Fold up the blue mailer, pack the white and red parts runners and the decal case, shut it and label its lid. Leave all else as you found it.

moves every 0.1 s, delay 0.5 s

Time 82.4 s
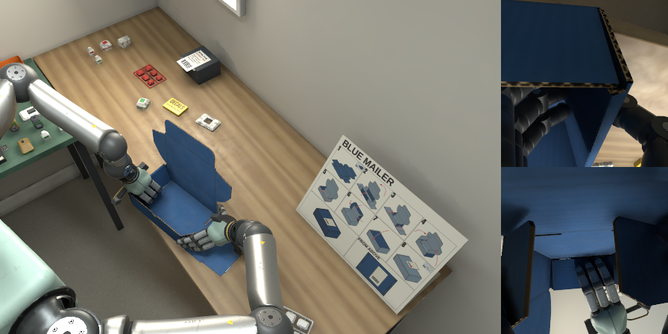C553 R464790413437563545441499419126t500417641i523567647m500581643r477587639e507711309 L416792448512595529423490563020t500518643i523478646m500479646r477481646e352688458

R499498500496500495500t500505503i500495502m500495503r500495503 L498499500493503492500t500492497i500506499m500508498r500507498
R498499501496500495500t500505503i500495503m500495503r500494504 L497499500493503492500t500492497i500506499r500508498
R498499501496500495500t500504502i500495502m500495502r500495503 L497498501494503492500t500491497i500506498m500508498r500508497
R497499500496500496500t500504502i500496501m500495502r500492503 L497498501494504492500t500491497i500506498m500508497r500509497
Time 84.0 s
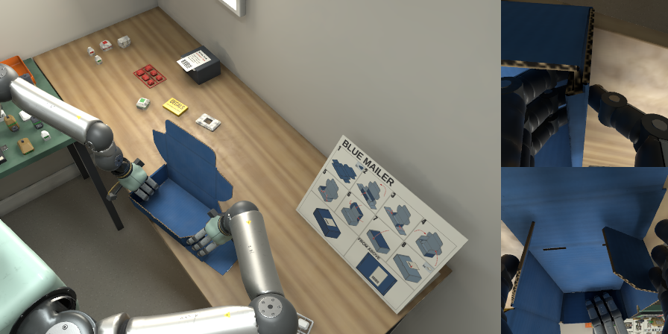C553 R471786406462586533435500424117t500432645i523566647m500566647r477566647e508698311 L415792448523595520426504567003t500510642i523487646m500488646r477489645e339690461

Rt500489497r500504499 Lt500478488i500512495m500515494r500516494
R499499499t500498500
Rt500502501r500499500 Lt500477487i500513495r500516493
Rt500503501 Lt500476486i500513494m500516493r500517492
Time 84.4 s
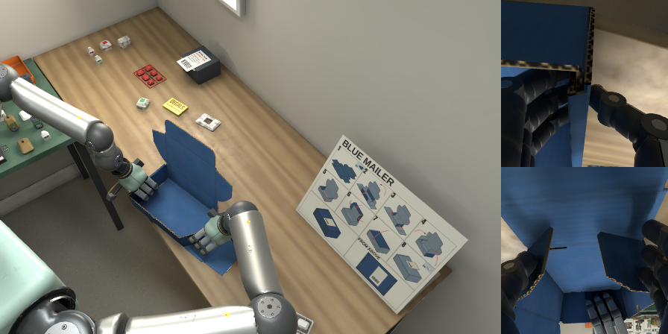C553 R470786406462586533435501424094t500447648i523557648m500558649r477558648e508698311 L415792448523595520426504567003t500509642i523487646m500488646r477489646e339690461

hold
hold
R495499504t500502500i500499500m500499500r500498500 L499502500501499501500t500475485i500514494
R490499509500499500500t500506500i500495500m500496500r500495500 L499504499501499502500
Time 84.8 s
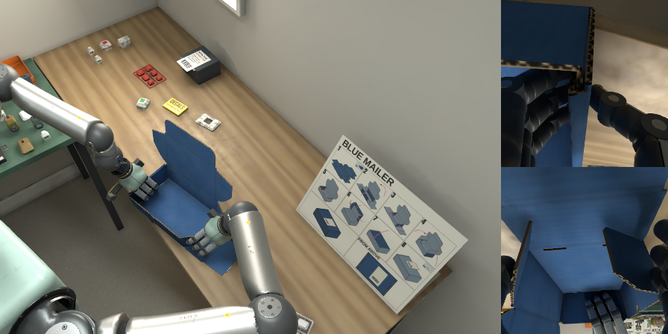C553 R470786406462586533435500424119t500429644i523565647m500566647r477567646e508698311 L415792448523595520426504567003t500509642i523488646m500488646r477489646e339690461

R488500512t500504500r500499500 L499506499501499502500
R488500513500499500500t500499500i500495500m500495500e496497518 L499507500501499502500
R488500514500499500500i500495500m500496500e497497519
R486500515i500495500m500495500e497501518 L499507500
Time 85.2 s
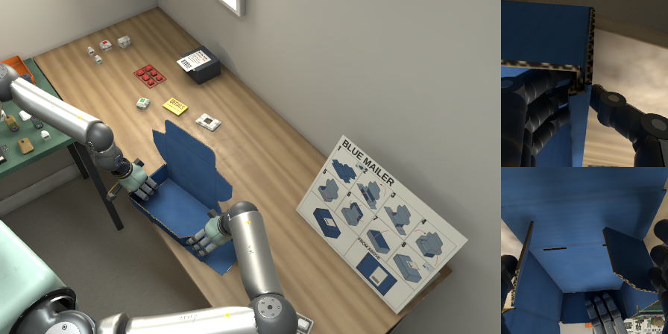C553 R470786406462586533435500424117t500431645i523565647m500566647r477566646e508698311 L415792448523595520426504567003t500509642i523488646m500489646r477489646e339690461

R482500517i500495500m500493500
R479499519i500494500m500495500 Lt500474484i500514494m500516493r500516493
R477499520m500493500 L500507499
R474499520i500494500
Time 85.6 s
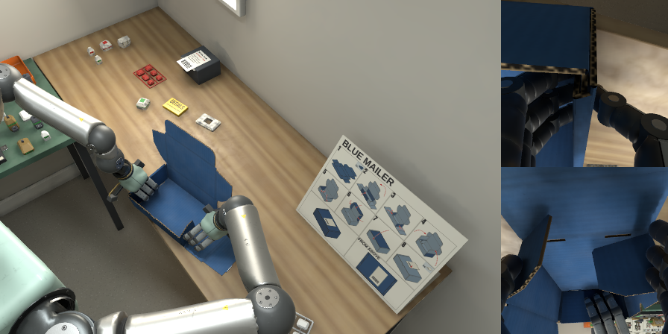C553 R467786410462587532436500423110t500434645i523561647m500562647r477564646e507698317 L415792448521595523425501566003t500509642i523488645m500489646r477489645e342690461

R471499519i500495500m500493500
R469496517501494501500t500510504i500494500
R471479512499500504500i500494500m500493500
R473462506496506508500i500496500m500492500
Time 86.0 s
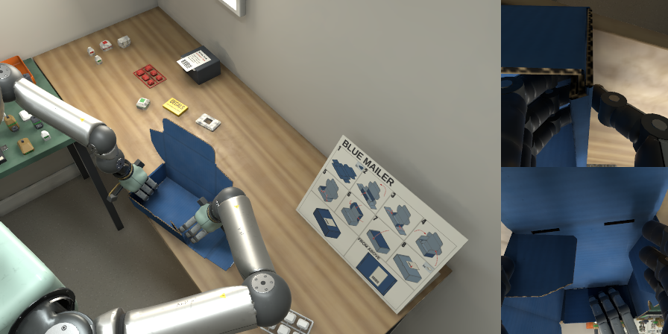C553 R462786416463587533434500425111t500426643i523555647m500555647r477563647e505698324 L415792449520595523425500566003t500510643i523488645m500490645r477491645e342690461

R479461504494511512500i500496500m500490500
R484469506492516516500i500494500m500489500e500496501
R488484510489520520500i500491500m500488500e497507505 Lt500468482m500511495r500507497
R490494514487524524500i500490500m500488500e498517506
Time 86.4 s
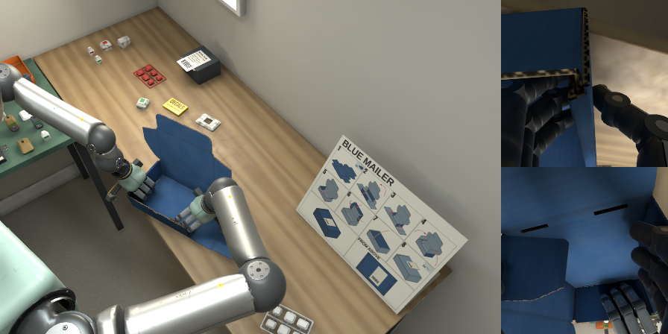C553 R459785423464587534430499429110t500420640i523543647m500548647r477557648e503699330 L413792449519595524424498565003t500513643i523489645m500492645r477496643e341689461

R489500515486526526500i500494499m500489499e498524505 L506504496
R487502515486527526500i500494500m500494500e497526501 L505503496
R485502515487528526500i500494500m500494500e498527499 L504502497
R483502515487528527500m500495500 L504501498
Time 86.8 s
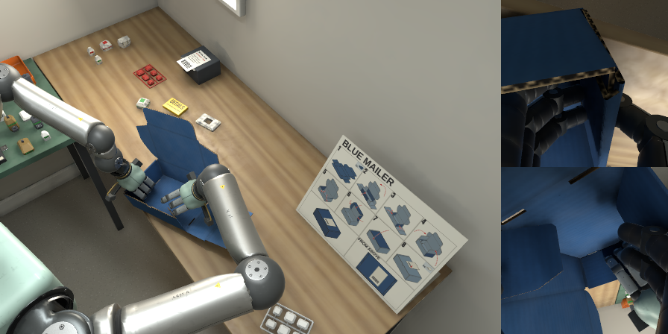C553 R452770426459584536416482449102t500418640i523535647m500538647r477564647e503696329 L413792449519595524424500565003t500515644i523490644m500494644r477498643e341690461

R489502516487528525500i500495500m500495500 L499501499t500472484i500516493m500515493r500512494
R488503517489525521500t500520502i500497499m500497499r500495501
R480506520492518515500t500530501i500492497m500492497r500488501
R472509524496509508500t500542498i500485495m500486495r500480502
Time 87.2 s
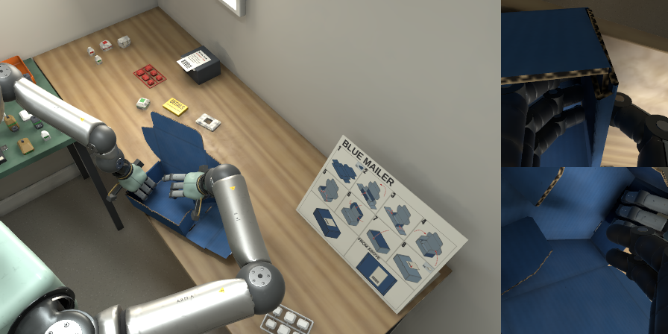C553 R451768432449576541416447493097t500411636i523527646m500526647r477564646e503703329 L414792449519595523424499565003t500514643i523490644m500493644r477496644e342689461

R470510524499504503500t500504499i500500501m500500501r500501500 L499501499
R473509521t500496499i500504502r500504499
R484505511t500492500m500507503r500504499 Lt500473485i500517492r500514493
R494501503t500502499r500495499
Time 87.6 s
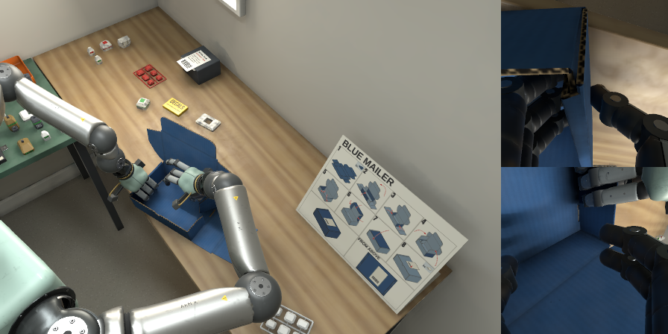C553 R445769440442564551446424535070t500433645i523521647m500521647r477564647e502715329 L415792448520595523424500566003t500511643i523488646m500491645r477493645e342690460

Rt500508499r500490499
Rt500511499r500489499
Rt500512500r500489500
Rt500512500r500489500
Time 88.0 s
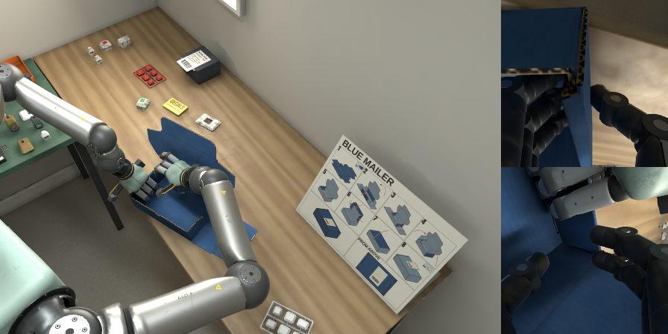C553 R433773450442561553455421542043t500455646i523516646m500516646r477556648e496721339 L415792448520595523425500566003t500511643i523488646m500491645r477493645e342689460

Rt500512500r500489500
R498502501500499500500t500512500r500488500 Lt500477488i500514494m500513494r500511495
R491508508500494500500t500512500r500488500 Lt500482492i500511496m500510496r500508497
R486514512500492500500t500505500r500488500 Lt500488495i500508497m500507497r500504498
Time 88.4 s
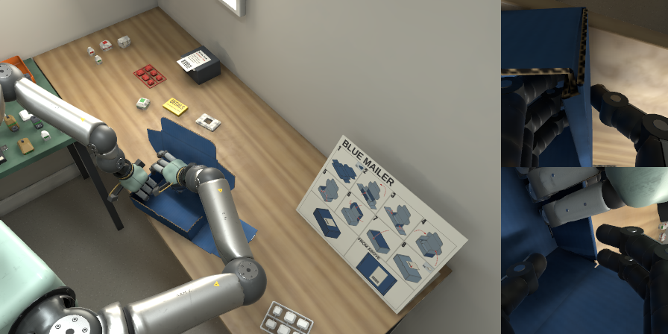C553 R432774451442561554455421542043t500458645i523519646m500519647r477548646e495722340 L415792448520595523425500566003t500511643i523488646m500491645r477493645e342689460

R490516509500495500500t500505500r500488500 L499501499500500501500t500491497i500506498m500505498r500503499
R496517502t500505499i500498500m500498500r500498500 L499502499501500502500t500493498i500505498m500504498r500502498
R500515499t500516495i500492498m500492498r500495499e497503503 L500502499502500502500t500495498i500504498
R501514498t500501500i500500501m500499500r500499500e497504503 L500502499502499502500t500496499i500505498r500502499
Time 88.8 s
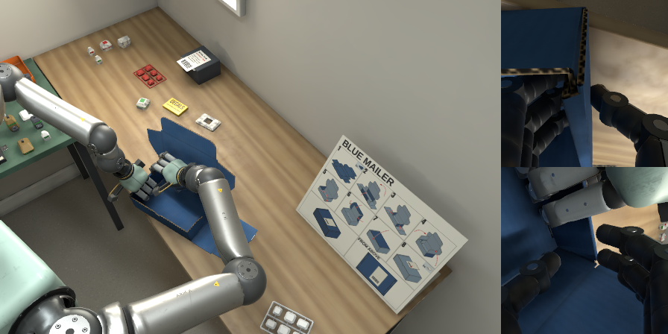C553 R431774451442561553455421541030t500471645i523519646m500519647r477536646e495722341 L415792448520595523425500566003t500511643i523488646m500491645r477493645e342689460

R500513498499500499500i500499500r500495500e497504502 Lt500496499i500504498m500503499r500501500
Rm500498500 Lt500496499i500504499
Ri500494499m500493499 Lt500496499i500503499
Ri500491498m500491498 Lt500496499
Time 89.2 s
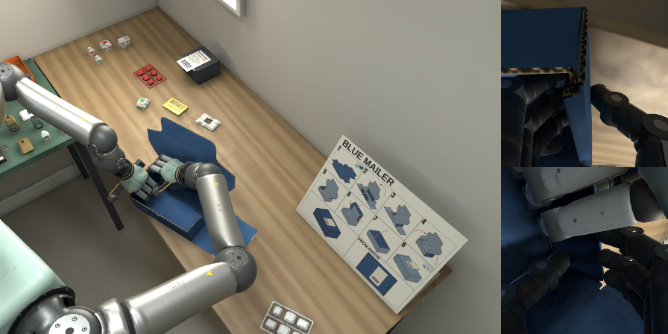C553 R427781455438561548452421538024t500478645i523519646m500520647r477524647e490724347 L415792448519595524424499565004t500512644i523487646m500490646r477492645e343689460

Ri500489498m500488497 Lm500502499r500498501
Ri500488497m500487496
Ri500487497m500486496 Lm500501500
Ri500486497m500485496 Lt500496499
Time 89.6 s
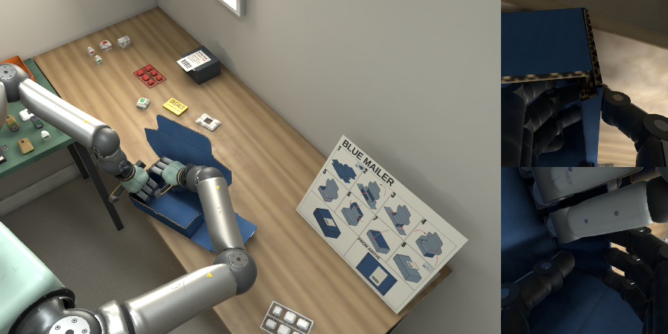C553 R428782455437560549452420536028t500481644i523526648m500526648r477521646e490724347 L415792448517595526424497564005t500514644i523487645m500490645r477493644e345689460

Ri500486497m500484496
R500509498i500485497m500484496 Li500502499
R500510498i500485497m500484496
R500511498i500485497m500483496
